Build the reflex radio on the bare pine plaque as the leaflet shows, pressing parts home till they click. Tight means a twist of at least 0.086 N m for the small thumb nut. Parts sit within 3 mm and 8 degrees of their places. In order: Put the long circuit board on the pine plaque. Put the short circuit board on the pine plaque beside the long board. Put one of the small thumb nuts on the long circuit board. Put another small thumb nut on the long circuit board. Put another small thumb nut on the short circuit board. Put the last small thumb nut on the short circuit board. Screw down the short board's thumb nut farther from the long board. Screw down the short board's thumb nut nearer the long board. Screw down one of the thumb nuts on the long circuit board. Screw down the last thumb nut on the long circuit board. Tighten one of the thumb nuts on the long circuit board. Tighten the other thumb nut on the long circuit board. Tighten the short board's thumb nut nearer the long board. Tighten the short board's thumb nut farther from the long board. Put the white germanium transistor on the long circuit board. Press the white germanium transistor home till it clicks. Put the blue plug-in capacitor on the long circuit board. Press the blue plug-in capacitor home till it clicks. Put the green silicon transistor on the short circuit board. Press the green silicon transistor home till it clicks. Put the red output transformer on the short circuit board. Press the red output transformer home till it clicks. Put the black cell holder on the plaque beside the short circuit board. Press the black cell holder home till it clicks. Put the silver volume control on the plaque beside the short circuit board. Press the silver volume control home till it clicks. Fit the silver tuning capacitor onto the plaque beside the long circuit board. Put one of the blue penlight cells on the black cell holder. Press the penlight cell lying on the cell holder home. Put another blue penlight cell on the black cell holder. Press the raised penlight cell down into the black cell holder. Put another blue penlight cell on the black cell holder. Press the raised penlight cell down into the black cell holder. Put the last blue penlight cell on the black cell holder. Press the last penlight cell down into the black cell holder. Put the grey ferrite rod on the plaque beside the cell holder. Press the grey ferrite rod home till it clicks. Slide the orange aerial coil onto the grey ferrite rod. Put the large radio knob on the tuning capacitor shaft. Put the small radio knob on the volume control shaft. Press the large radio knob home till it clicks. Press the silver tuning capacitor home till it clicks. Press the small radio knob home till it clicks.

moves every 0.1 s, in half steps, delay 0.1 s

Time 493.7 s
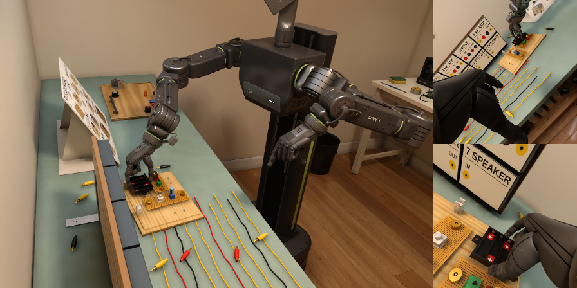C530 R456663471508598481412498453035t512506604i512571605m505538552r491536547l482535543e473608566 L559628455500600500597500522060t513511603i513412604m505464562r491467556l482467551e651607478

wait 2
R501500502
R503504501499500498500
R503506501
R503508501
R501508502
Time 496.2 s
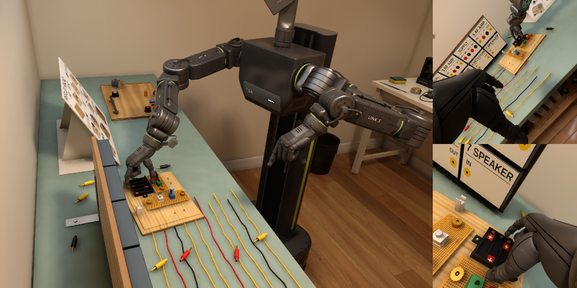C530 R456664471509598481412499453045t512500604i512577606m505538553r491536547l482535543e474609566 L559628455500600500597500522060t513511603i513412604m505464562r491467556l482467551e651607478

R510486488520500508500t501500500m500499506r500498505l501498504
Rt501500500m500500505r500500503l500499505
Rr500501503
Rr500500502
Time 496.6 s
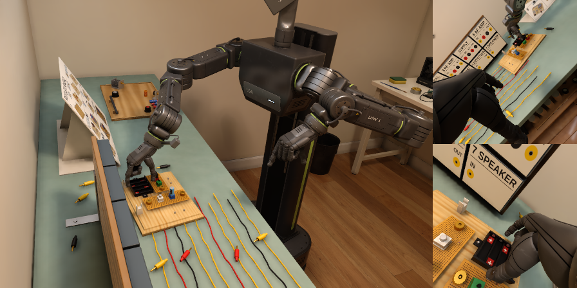C530 R457662469506599489412500453043t512501604i512577606m505536560r491534552l482533547e478607561 L559628455500600500597500523060t513511603i513412604m505464562r491467556l482467551e651607478

Rm500500501
Rm500500501l501500501
Rr500499501
hold
hold
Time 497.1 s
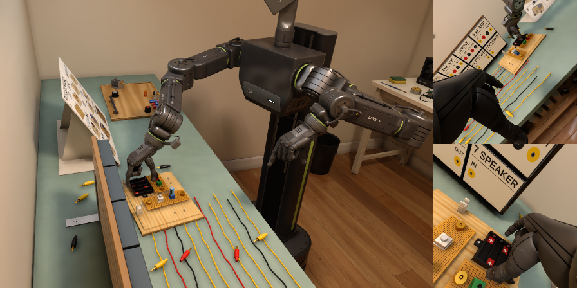C530 R457661469505599490412500453043t513501604i512578606m505536562r492534555l482532550e478607561 L559628455500600500597500522060t513511603i513412604m505464562r491467556l482467551e651607478

R502498504
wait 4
Rt500501500i500499500
Rt500507500i500494500
Rt500512500i500489500
Rt500511500i500489500
Rt500510500i500489500
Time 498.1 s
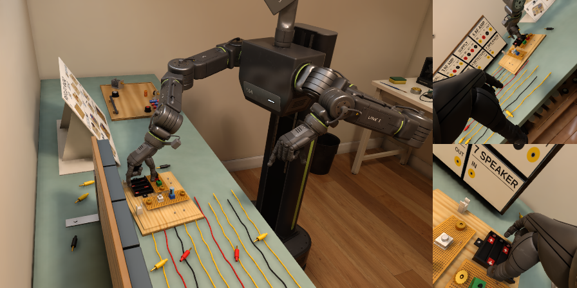C530 R457661469505599490412500453035t512506605i512572606m505536562r492534555l482532550e478607561 L559628455500600500597500522060t513511603i513412604m505464562r491467556l482467551e651607478

Rt500509500i500488500
Rt500508500i500487500
Rt500509500
Rt500510500i501493500
